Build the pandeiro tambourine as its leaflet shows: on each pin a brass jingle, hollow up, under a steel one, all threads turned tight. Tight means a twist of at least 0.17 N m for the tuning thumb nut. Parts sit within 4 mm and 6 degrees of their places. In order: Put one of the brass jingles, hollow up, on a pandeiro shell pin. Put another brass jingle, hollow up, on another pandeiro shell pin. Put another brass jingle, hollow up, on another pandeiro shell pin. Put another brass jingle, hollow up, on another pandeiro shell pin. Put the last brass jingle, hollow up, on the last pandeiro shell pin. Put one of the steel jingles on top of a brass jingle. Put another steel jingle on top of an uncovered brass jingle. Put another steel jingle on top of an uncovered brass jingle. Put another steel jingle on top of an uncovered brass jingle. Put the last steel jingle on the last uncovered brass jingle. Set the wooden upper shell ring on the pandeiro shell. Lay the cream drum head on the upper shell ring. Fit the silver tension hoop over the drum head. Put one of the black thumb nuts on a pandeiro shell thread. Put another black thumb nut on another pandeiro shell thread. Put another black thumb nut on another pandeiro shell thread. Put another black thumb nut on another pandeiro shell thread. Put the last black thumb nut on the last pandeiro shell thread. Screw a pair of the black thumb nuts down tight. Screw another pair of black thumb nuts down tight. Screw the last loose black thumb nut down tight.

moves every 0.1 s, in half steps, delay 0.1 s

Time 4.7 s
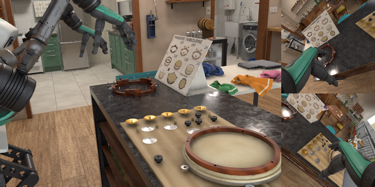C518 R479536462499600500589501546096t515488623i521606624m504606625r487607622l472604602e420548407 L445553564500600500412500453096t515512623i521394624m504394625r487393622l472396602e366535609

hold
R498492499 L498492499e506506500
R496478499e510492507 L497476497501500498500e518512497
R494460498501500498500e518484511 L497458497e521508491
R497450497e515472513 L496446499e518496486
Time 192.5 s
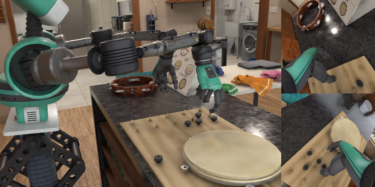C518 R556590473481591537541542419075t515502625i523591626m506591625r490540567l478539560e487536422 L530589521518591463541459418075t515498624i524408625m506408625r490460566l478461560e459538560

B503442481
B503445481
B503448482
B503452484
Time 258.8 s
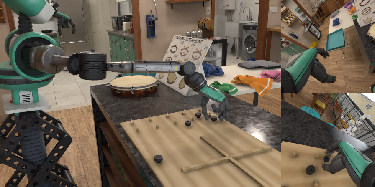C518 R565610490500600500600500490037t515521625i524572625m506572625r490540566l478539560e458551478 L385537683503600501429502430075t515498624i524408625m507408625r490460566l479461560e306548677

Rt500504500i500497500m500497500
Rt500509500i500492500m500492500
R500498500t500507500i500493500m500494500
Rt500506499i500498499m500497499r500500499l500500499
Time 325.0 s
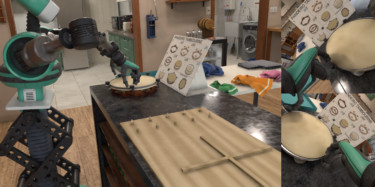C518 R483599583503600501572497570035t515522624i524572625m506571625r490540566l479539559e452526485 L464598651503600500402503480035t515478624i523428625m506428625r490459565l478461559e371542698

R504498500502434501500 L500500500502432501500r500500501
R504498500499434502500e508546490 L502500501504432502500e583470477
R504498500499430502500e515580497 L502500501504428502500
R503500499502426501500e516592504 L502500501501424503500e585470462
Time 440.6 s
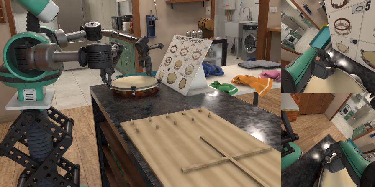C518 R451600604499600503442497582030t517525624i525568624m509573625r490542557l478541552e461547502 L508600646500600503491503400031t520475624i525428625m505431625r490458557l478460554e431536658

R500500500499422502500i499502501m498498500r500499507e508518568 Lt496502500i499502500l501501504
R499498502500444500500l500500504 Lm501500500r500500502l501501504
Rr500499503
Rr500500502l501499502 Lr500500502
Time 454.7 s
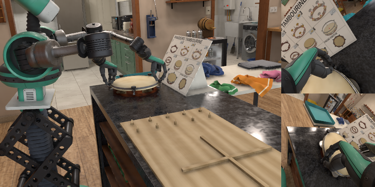C518 R452601606502600503557497582017t515531624i524562625m506564625r490542556l478542551e461538504 L522599607503600502404504473016t516468624i523436625m506437625r490458556l478458551e434537653

L498500499498594499500
L498500499498586499500
L498500499497582501500t499493498i500503499m500506497r500499500
R501498498 L500500500497580501500t498497499i500501500m500504498r500500501l500500502
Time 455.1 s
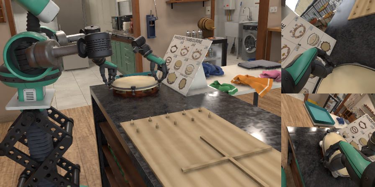C518 R452601606502600503557497582017t516531624i524562625m506563625r490542556l478542551e461538504 L522599607503600499408503540016t516467624i523437625m506437626r490458556l478458551e429541663

Rt500512497r500501499 L501500498498578499500r500500502l501501503
Rt500514496i499493498m499494498 L501500498500576500500r500501503
L500502500500572500500t499496499i500502500l501501502
Rm500493497 L500502500500566500500
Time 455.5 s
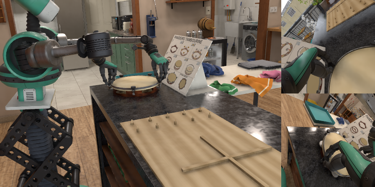C518 R452601606502600503557497582016t516531624i524562625m506563625r490543556l478542551e461538504 L522598607502600497445503583014t515467623i523437625m506438625r490458559l479459553e431550659

L500502500500560500500t501496499
L498502499500540500500t501495499i500502499m500504499
L498502499t501494499i499503499r500500499l500500499
Lt501493498m500504499r500499499l500499499
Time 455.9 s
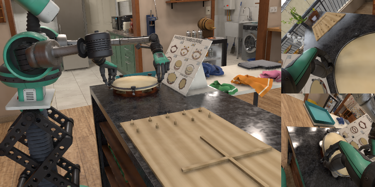C518 R452601606502600503557497582016t516531624i524561625m507563625r490543556l478542551e461538504 L522598607501600496477505597012t515466623i524439625m506439625r490459560l479460554e437552645

Lt501492497i499502499m500505498r500499498l500499498
Lt501492497i500502499
L500500500t500499500i500499500m500502499r500500501l500500501
L500498500502498501500t500508502i501493502m500495500r500502503l501501504
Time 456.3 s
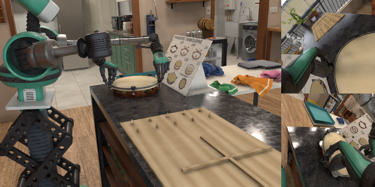C518 R452601606502600503557497582016t516531624i524561625m507563625r490543556l478542551e461538504 L522598607501600496477504597008t515463622i523441624m506438625r490458558l478459552e437551644

L500498500502484501500t500514502i501488502m500490500r500503505l501503505
L499498502502466501500t500516502r500501506l500501505
L498500504502442501500t500512501r500500504l500501504
L497498501500422500500t500505501i500498500r500500502l500500502
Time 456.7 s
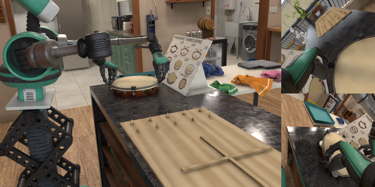C518 R452601606502600503557497582016t516531624i524561625m507563625r490543556l478542551e461538504 L522598607501600497460503592032t515476624i524429626m506429625r490460564l478461558e435552650

L496498498499416497500t500501500r500500502
L497500496498416499500t500499500r500500501
L497500496498418499500
L499500497498416499500e498484504
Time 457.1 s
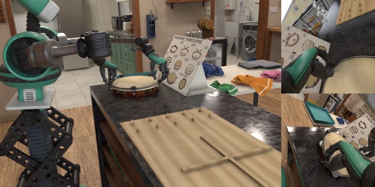C518 R452601606502600503557497582016t516531624i524561625m507563625r490543556l478542551e461538503 L522598607503600499415503552035t515479624i524428626m506429625r490460566l478461559e429548664

L499498497498414499500e509502487
L499498497500408500500
L501498498502400501500
L503498499502396501500
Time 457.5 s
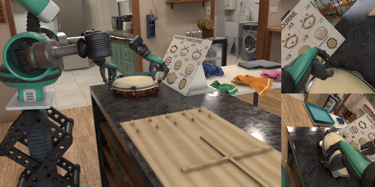C518 R452601606502600503557497582016t516531624i524561625m507563625r490543556l478542551e461538504 L521598607504600500401504489035t515478624i524428626m506429625r490460566l478461559e430546662

L502500501500396500500e538494411
L500500500500396500500
L498498499501396503500e531498378
L496500498501426503500
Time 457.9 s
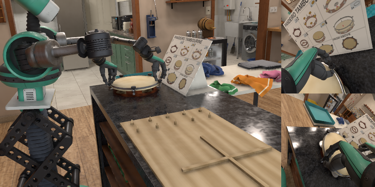C518 R452601606502600503557497582016t516531624i524561625m507563625r490543556l478542551e461538504 L522598607503600502436504423035t515478624i524428626m506428625r490460566l478461559e437545644

L497498496502468501500
hold
L497500501501498503500
hold
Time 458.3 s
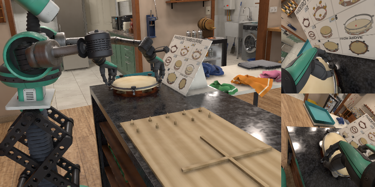C518 R452601606502600503557497582016t516531624i524561625m507563625r490543556l478542551e461538504 L522598607502600503456504410035t515478624i524428626m506428625r490460566l478461559e440545632

L498500499
Lt500499500i500502500
L500504500t500493500i500508500m500506500
L499510497t500489500i500511500m500511500
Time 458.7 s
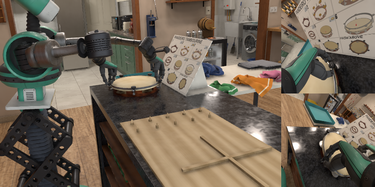C518 R452601606502600503557497582016t516531624i524561625m507563625r490543556l478542551e461538504 L521598607501600503456503410034t515478624i524429626m506429625r490460566l478461559e440545632

L500510496t500495499i500502499m500502500
L499504497500502500500t500491498i499504499m500503499r500500498l500499498
L498502499500514500500t501488496i499506498m500504498r500500497l501500497
L500500500500530500500t501488497r500500497l501499497
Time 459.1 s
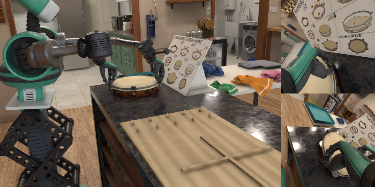C518 R452601606502600503557497582016t516531624i524561625m507563625r490543556l478542551e461538504 L521600606501600503455503411019t515469624i524435625m506435625r490460565l478461558e440546631

L500500500500556500500i499508498r500500497l501499497e486486570
L500500500498584499500t501494498i499506498m500502499r500500497
L499500502498598499500t501492498i499507498r500500497l500500498
L500500500500602500500t501490497m500503499r500500497l500500498
